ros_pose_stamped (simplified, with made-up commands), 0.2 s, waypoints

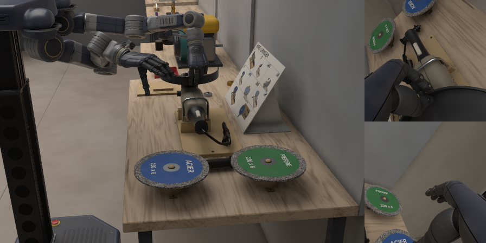R 457 -381 299, 46 -32 -82, 68 -47 57, 96, tips 15 -12 123, 21 106 124, 4 106 125, -13 107 122, -28 104 102. L 599 -50 194, 0 20 -98, -2 98 20, 0, tips 15 -42 124, 24 -51 125, 6 -51 124, -10 -42 56, -22 -42 51. Base. Camera 417 -1705 738, 7 92 -39, 100 -9 -2
right_pose: {position: {x: 0.4568, y: -0.3807, z: 0.2989}, orientation: {x: 0.846, y: 0.444, z: 0.137, w: 0.263}}
right_gripper: {position: 0.0960}
right_thumb: {thumb_x: 0.0150, thumb_y: -0.0120, thumb_z: 0.1231}
right_index: {index_x: 0.0211, index_y: 0.1057, index_z: 0.1242}
right_middle: {middle_x: 0.0040, middle_y: 0.1063, middle_z: 0.1253}
right_ring: {ring_x: -0.0125, ring_y: 0.1067, ring_z: 0.1216}
right_little: {little_x: -0.0281, little_y: 0.1044, little_z: 0.1022}
left_pose: {position: {x: 0.5987, y: -0.0496, z: 0.1938}, orientation: {x: -0.009, y: 0.995, z: 0.101, w: 0.002}}
left_gripper: {position: 0.0000}
left_thumb: {thumb_x: 0.0154, thumb_y: -0.0417, thumb_z: 0.1236}
left_index: {index_x: 0.0242, index_y: -0.0512, index_z: 0.1255}
left_middle: {middle_x: 0.0059, middle_y: -0.0514, middle_z: 0.1243}
left_ring: {ring_x: -0.0104, ring_y: -0.0421, ring_z: 0.0561}
left_little: {little_x: -0.0221, little_y: -0.0420, little_z: 0.0512}
base: {forward: 0.0000, left: 0.0000, turn_left: 0.000}

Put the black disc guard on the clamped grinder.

right_pose: {position: {x: 0.4567, y: -0.3808, z: 0.2990}, orientation: {x: 0.845, y: 0.444, z: 0.136, w: 0.264}}
right_index: {index_x: 0.0211, index_y: 0.1056, index_z: 0.1243}
right_ring: {ring_x: -0.0126, ring_y: 0.1067, ring_z: 0.1216}
left_pose: {position: {x: 0.5986, y: -0.0495, z: 0.1845}, orientation: {x: -0.005, y: 0.994, z: 0.107, w: 0.003}}
left_thumb: {thumb_x: 0.0243, thumb_y: -0.0890, thumb_z: 0.0885}
left_index: {index_x: 0.0155, index_y: -0.0243, index_z: 0.1096}
left_middle: {middle_x: 0.0040, middle_y: -0.0285, middle_z: 0.1091}
left_ring: {ring_x: -0.0101, ring_y: -0.0419, ring_z: 0.0562}
left_little: {little_x: -0.0215, little_y: -0.0412, little_z: 0.0508}
base: {forward: 0.0000, left: 0.0001, turn_left: 0.000}
